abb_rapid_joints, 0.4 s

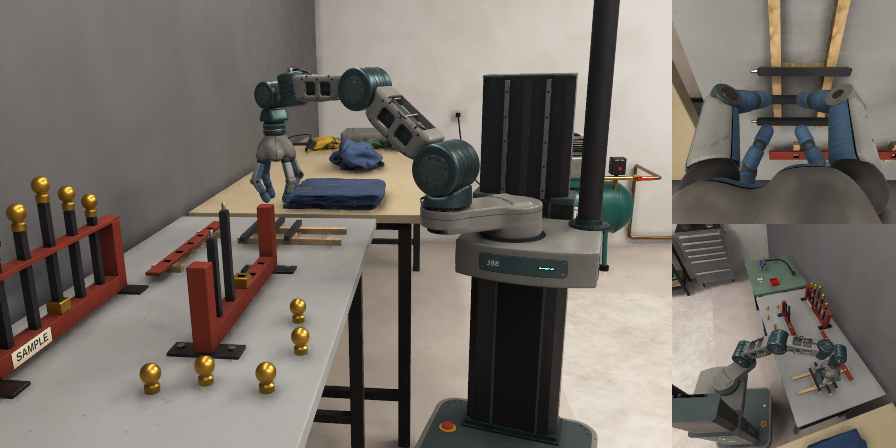R joints 48 55 44 57 1 80 -75, 56 -604 111, 0 1 -100, 87 -49 -1, 52, tips 0 -36 157, 36 0 157, 0 36 157, -35 0 157. Torso joints 533. Base. Camera 1462 196 452, -88 -40 -26, -40 91 -3
MoveAbsJ [48.0,55.2,43.8,56.6,1.1,80.1,-74.8], vmax, fine, tool0;
g_MoveTo 52.4;
Set_thumb [0.0,-35.6,157.2];
Set_index [35.5,0.0,157.2];
Set_middle [0.0,35.8,157.0];
Set_ring [-35.5,0.0,157.3];
Set_torso [532.9];
Set_base [0.0,0.0,0.0];

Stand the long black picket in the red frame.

MoveAbsJ [49.5,54.6,48.8,56.6,0.1,74.5,-75.0], vmax, fine, tool0;
g_MoveTo 52.6;
Set_thumb [0.0,-35.9,157.4];
Set_index [35.7,0.0,157.3];
Set_middle [0.0,36.2,157.0];
Set_ring [-36.1,0.0,157.3];
Set_base [-0.1,0.0,0.0];
